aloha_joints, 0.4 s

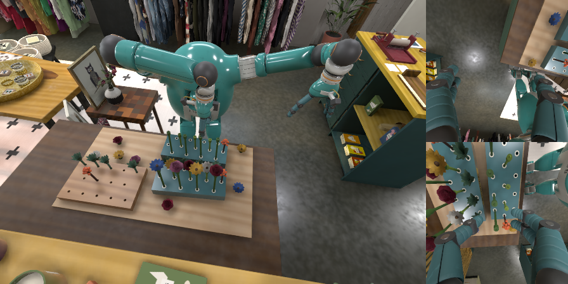R joints 147 44 -96 90 -49 87 82, 426 -1 260, -4 0 -100, -98 20 3, 48, tips 0 -33 146, 12 32 146, -12 32 147. L joints 136 94 -84 91 -66 115 -60, 426 395 324, 0 0 -100, 0 -100 0, 126, tips 0 75 145, 12 -74 147, -12 -74 147. Torso joints 432. Base. Camera 933 -30 823, -61 8 -79, 7 100 5
[2.380, 1.646, -1.470, 1.589, -1.149, 2.010, -1.042, 1.00, 0.000, 0.075, 0.145, 0.012, -0.074, 0.147, -0.012, -0.074, 0.147, 2.564, 0.774, -1.677, 1.570, -0.851, 1.517, 1.427, 0.38, 0.000, -0.033, 0.146, 0.012, 0.032, 0.146, -0.012, 0.032, 0.147, 0.432, 0.000, 0.000, 0.000]

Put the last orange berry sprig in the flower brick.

[2.386, 1.646, -1.467, 1.587, -1.150, 2.016, -1.041, 1.00, 0.000, 0.075, 0.145, 0.012, -0.074, 0.147, -0.012, -0.074, 0.147, 2.554, 1.018, -1.764, 1.705, -0.902, 1.511, 1.397, 0.38, 0.000, -0.033, 0.146, 0.012, 0.032, 0.146, -0.012, 0.032, 0.147, 0.431, 0.000, 0.000, 0.000]
